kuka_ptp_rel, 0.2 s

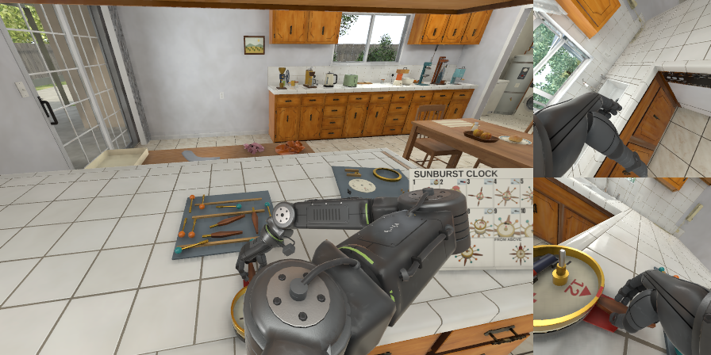R joints 90 138 -116 120 114 -44 -46, 196 -465 34, -4 19 -98, 97 23 0, 18, tips 13 24 104, 20 54 105, 5 56 105, -8 33 49, -17 32 45. L joints -2 119 25 105 108 -68 27, 466 360 390, 0 0 -100, -100 0 0, 81, tips 13 10 103, 18 -89 104, 3 -90 105, -11 -90 102, -24 -88 86. Torso joints 795. Base. Head -77 30. Camera 71 -89 571, 19 -85 -50, -98 -22 0

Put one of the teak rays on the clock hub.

R: GRIP(19.0)
R: SET_thumb({thumb_x 0.0, thumb_y -10.0, thumb_z 2.0})
R: SET_index({index_x 0.9, index_y 6.1, index_z 1.0})
R: SET_middle({middle_x 0.0, middle_y 5.1, middle_z 1.0})
R: SET_little({little_x -0.1, little_y 0.0, little_z -1.9})
